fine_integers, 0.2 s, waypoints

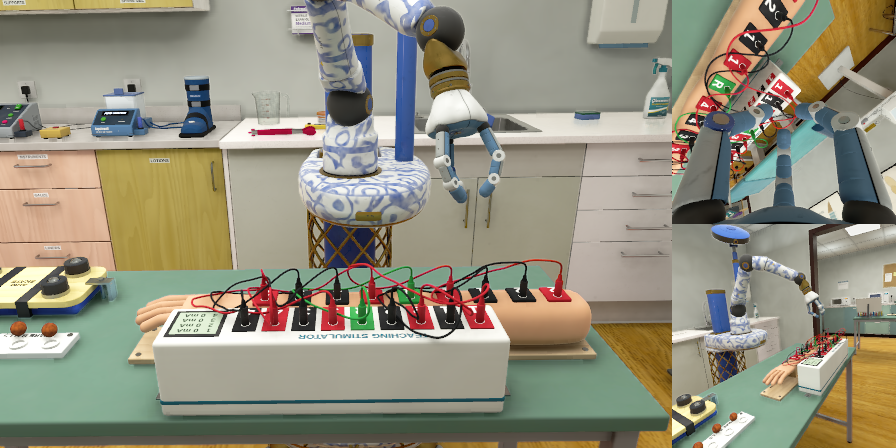R 610 164 1077, 44 13 -89, 86 21 46, 30, tips 0 -23 146, 20 12 146, -20 11 147. Base. Camera 1356 -24 1297, -94 -1 -34, -1 100 -2
61014,16421,107686,17268,22118,5557,3034,0,-2317,14638,2038,1158,14649,-1991,1131,14668,0,0,0

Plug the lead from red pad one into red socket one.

59804,16459,108058,17317,22167,5496,3020,0,-2325,14637,2041,1142,14674,-2025,1168,14654,-1,-6,-1
